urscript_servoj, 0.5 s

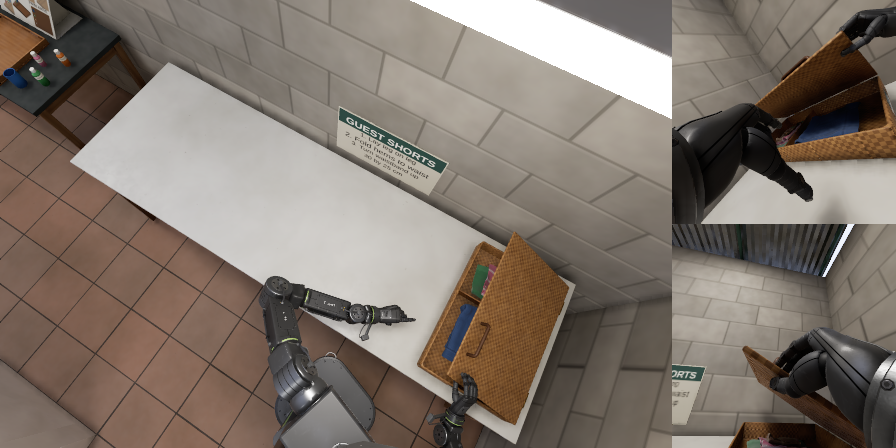R joints 27 56 -77 103 74 59 1, 477 -145 246, 69 71 -17, 44 -21 87, 14, tips 12 26 105, 17 52 105, 3 52 105, -11 53 102, -23 54 92. L joints 26 58 -66 114 -38 -14 98, 463 111 173, 39 -45 -80, -69 43 -58, 60, tips 13 11 103, 13 -88 104, 6 -37 63, -8 -34 55, -18 -33 50. Torso joints 860. Base. Camera 165 198 1583, 24 25 -94, 76 -64 3
servoj([0.4744, 0.9724, -1.3509, 1.7999, 1.2937, 1.0224, 0.0218]) # right
rq_move(212) # right
set_thumb([0.012, 0.026, 0.105]) # right
set_index([0.017, 0.052, 0.105]) # right
set_middle([0.003, 0.052, 0.105]) # right
set_ring([-0.011, 0.053, 0.102]) # right
set_little([-0.023, 0.054, 0.092]) # right
servoj([0.4496, 1.0111, -1.1555, 1.9944, -0.6573, -0.2467, 1.7106]) # left
rq_move(65) # left
set_thumb([0.013, 0.011, 0.103]) # left
set_index([0.013, -0.088, 0.104]) # left
set_middle([0.006, -0.037, 0.063]) # left
set_ring([-0.008, -0.034, 0.055]) # left
set_little([-0.018, -0.033, 0.050]) # left
set_torso([0.860])
set_base([0.000, 0.000, 0.0000])

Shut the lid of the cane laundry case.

servoj([0.4416, 0.8478, -1.3941, 1.6246, 1.1616, 1.0218, -0.0973]) # right
rq_move(221) # right
set_thumb([0.013, 0.028, 0.104]) # right
set_little([-0.023, 0.055, 0.092]) # right
servoj([0.4484, 1.0113, -1.1546, 1.9947, -0.6584, -0.2465, 1.7109]) # left
set_thumb([0.012, 0.010, 0.104]) # left
set_index([0.013, -0.089, 0.104]) # left
set_middle([0.006, -0.037, 0.062]) # left
